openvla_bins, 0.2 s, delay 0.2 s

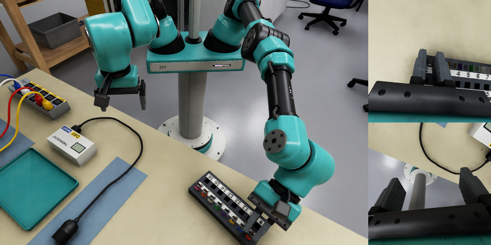R -162 -53 624, -1 69 73, -100 4 -5, 94. L 156 238 515, -54 83 15, -68 -53 50, 15. Camera 1412, 1 -69 -73

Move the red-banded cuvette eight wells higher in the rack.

128 128 128 128 128 128 255 128 130 130 128 128 128 40
